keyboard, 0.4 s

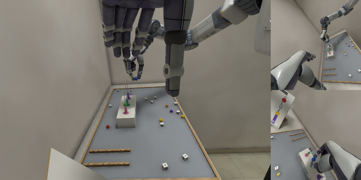R -10 182 576, 5 100 -8, -88 1 -47, 4, tips 15 33 124, 16 60 126, 7 44 68, -10 41 60, -21 40 54. L 16 45 198, -11 97 23, 39 26 -88, 96, tips 15 12 123, 21 -106 124, 4 -106 125, -13 -107 122, -28 -104 102. Base. Camera 408, -3 39 92, 100 7 0

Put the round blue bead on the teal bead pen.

R> a56 f20 w34 x4 thumb 0 3 -1 index 0 -3 -1 middle 0 0 -1
